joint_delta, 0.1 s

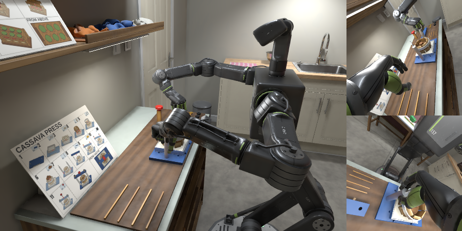R joints 94 20 -98 65 127 -107 -122, 461 -109 169, 0 0 -100, -99 17 0, 17, tips 15 28 124, 24 59 125, 6 62 126, -10 40 64, -22 39 58. L joints 118 95 -110 113 125 -58 -44, 391 333 238, 15 -21 -97, -56 79 -26, 35, tips 15 -22 124, 24 -72 125, 6 -72 125, -10 -40 66, -21 -39 60. Torso joints 428. Base. Camera 161 1078 699, 25 -88 -40, -96 -27 0

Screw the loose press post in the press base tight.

R499561510548538600668484t503526491i498487495m499485493r500500497l501501497 L502499503500500496504501t500500500i500499500r500500500l501500499 T498 B500500500
